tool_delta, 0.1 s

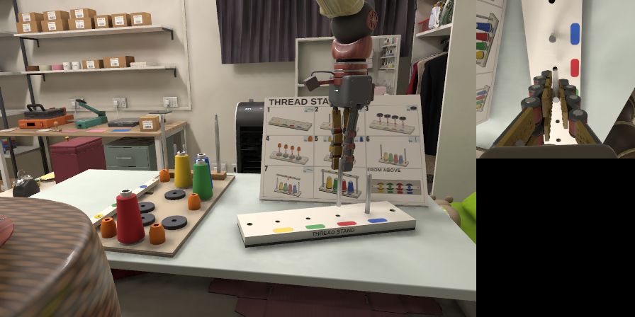R 220 194 693, -1 100 0, 14 0 -99, 8. Base. Camera 1142, -1 25 97, 100 3 0

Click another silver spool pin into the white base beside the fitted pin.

R500500508500501500492
